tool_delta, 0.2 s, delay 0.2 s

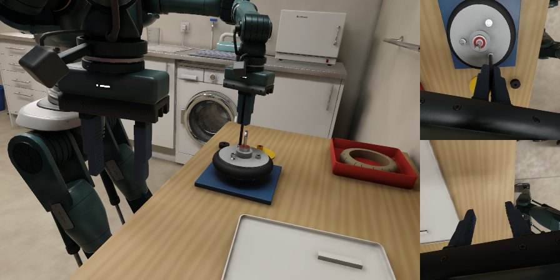R -101 178 322, -2 100 0, -98 -1 19, 49. L 98 227 691, -1 100 0, -81 0 59, 5. Base. Camera 371, 2 38 92, 100 -6 0

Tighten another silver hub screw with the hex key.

R500500500 L501497500500500592495 B500500500
